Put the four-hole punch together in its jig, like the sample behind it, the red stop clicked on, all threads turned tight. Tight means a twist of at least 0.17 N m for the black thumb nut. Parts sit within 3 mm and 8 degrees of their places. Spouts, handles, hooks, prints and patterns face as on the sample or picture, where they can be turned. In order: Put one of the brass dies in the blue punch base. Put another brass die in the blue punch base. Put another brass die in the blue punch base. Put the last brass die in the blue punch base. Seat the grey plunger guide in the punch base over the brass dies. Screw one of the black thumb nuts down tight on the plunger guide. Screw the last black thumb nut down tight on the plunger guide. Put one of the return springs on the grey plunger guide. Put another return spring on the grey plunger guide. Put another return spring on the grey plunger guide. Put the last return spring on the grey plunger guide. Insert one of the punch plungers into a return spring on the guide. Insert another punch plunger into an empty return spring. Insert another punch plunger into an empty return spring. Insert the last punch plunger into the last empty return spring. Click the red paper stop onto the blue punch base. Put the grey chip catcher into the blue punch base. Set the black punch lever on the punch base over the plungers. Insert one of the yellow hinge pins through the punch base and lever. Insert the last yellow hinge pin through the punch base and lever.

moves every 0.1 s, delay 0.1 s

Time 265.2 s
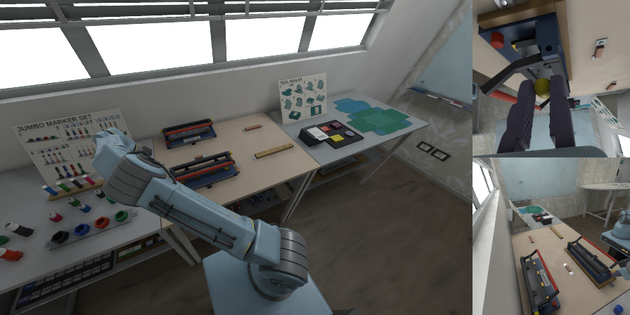C545 R408636372547586521460500592016e441574306 E477546

R498529501
R501521500
R500512500
R500506500
hold
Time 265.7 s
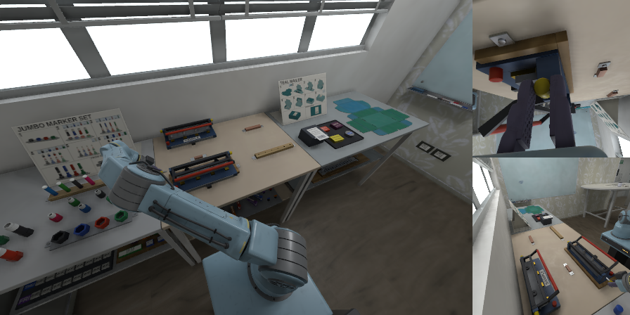C545 R406649372549585521460500592016e437583307 E477546

hold
R502500501
R504500502500500501500
R505500503e500498496
R505500502500500501500e498500494
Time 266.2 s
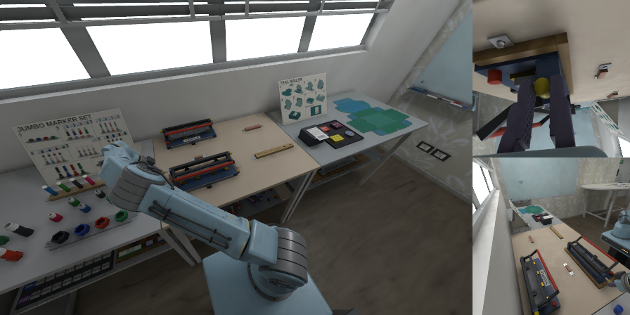C545 R407650372548585521460500592016e438582307 E477546

R505500502e499499496
R506500503
R507500503
R508500503
R508500504
